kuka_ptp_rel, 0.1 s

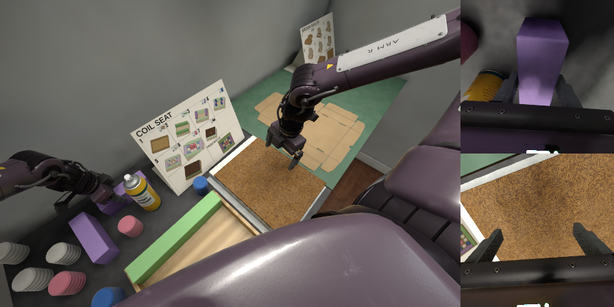R joints -31 128 6 121 -48 13 42, 384 -350 174, 0 0 -100, -99 -13 0, 110. L joints 92 42 -124 82 -44 12 65, 548 227 58, 9 -23 -97, 93 37 0, 55. Torso joints 809. Base. Head -25 54. Camera 123 -32 691, 53 -25 -81, -43 -90 0

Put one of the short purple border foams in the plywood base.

L: PTP_REL {A1 -0.03, A2 -0.06, A3 0.03, A4 -0.06, A5 -0.02, A6 0.07, A7 0.03}
L: GRIP(24.7)
